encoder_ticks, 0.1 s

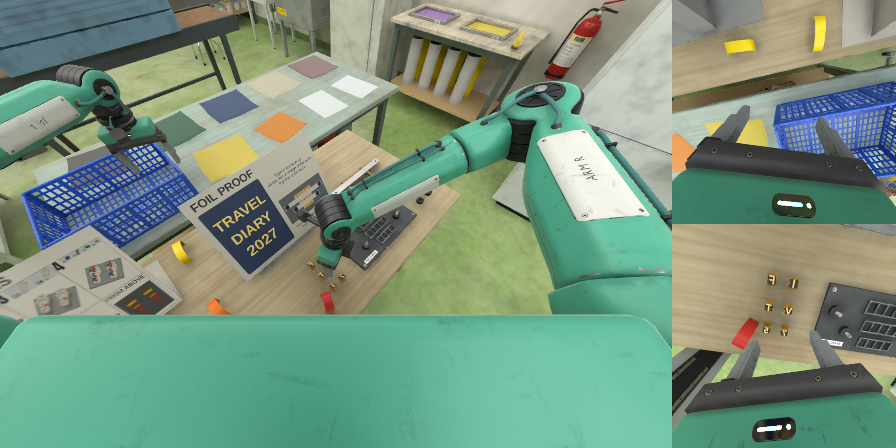R joints 91 14 -116 119 78 -67 42, 383 1 930, -1 0 -100, 91 -40 -1, 74. L joints 88 65 -90 81 -91 88 40, 626 518 1060, -1 0 -100, -40 92 1, 98. Torso joints 730. Base. Head 0 57. Camera 128 0 1507, 54 0 -84, 0 -100 0
3084,2204,727,3404,2933,1284,2521,74,3048,2782,1029,2970,1014,3055,2504,98,730,0,0,2048,2048,2694

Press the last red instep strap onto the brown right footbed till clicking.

3084,2202,727,3404,2933,1283,2523,74,3048,2784,1029,2971,1015,3054,2504,98,730,11,-13,2039,2048,2694
